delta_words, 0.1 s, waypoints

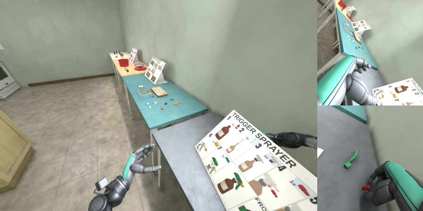R 563 553 388, 0 100 0, 11 0 99, 12, tips 15 28 125, 15 66 125, 6 43 74, -10 40 66, -22 39 59. L -17 425 254, 96 1 29, 29 -1 -96, 82, tips 15 2 124, 21 -95 125, 4 -95 125, -12 -96 122, -28 -96 107. Base. Camera 1444, 0 56 83, 100 0 0

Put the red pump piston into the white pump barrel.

R up 1 tipaway 0 close 2t500503500i500498501m500500499r500500500l500500500 L right 0 tipaway 0 open 1t499501500i500500500m500500500r500500500l500500500 B500500501
